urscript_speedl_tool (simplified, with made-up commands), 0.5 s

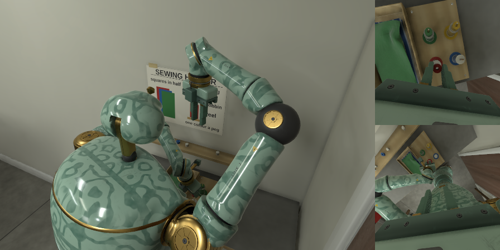R 38 395 665, 0 100 0, 63 0 -77, 30. L 35 837 750, 26 94 22, 63 1 -77, 20. Base. Camera 1749, 0 53 85, 100 -1 0

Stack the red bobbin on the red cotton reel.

right: speedl(in_tool([0.000, 0.000, 0.000, 0.00, 0.00, 0.00]), a=5)
right: rq_move(185)
left: speedl(in_tool([-0.002, 0.001, 0.013, 0.00, 0.00, 0.00]), a=5)
left: rq_move(216)
set_base([0.000, 0.000, 0.000])
